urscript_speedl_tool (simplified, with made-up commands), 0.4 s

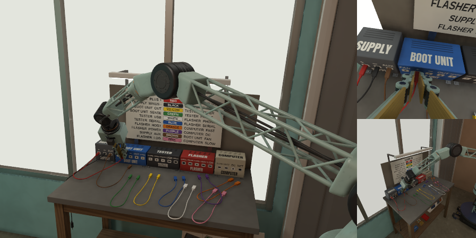R -288 624 1377, 10 84 54, 98 0 -19, 11. Camera 694, 1 28 96, 100 -4 0

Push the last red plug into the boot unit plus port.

speedl(in_tool([-0.014, 0.006, -0.008, 0.00, 0.00, 0.00]), a=5)
rq_move(255)
